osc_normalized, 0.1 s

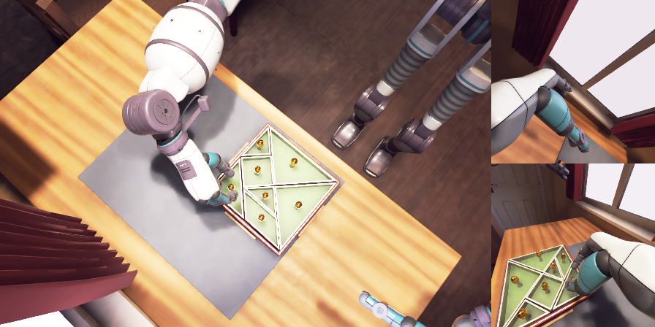R 693 -237 105, -36 34 -87, 67 74 1, 15, tips 21 33 153, 23 83 155, 9 54 92. L 786 125 314, 37 -83 -42, -82 -50 26, 119, tips 21 14 152, 30 -130 154, 6 -130 154. Camera 809 -103 977, -19 -15 -97, -64 77 1

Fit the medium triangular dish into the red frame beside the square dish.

[-0.069, 0.003, 0.108, 0.000, 0.003, -0.077, 0.52, 0.000, -0.025, 0.000, -0.007, 0.019, 0.000, 0.000, 0.000, 0.000, 0.000, 0.000, 0.000, 0.000, 0.000, 0.000, -1.00, 0.000, 0.000, 0.000, 0.000, 0.000, 0.000, 0.000, 0.000, 0.000]
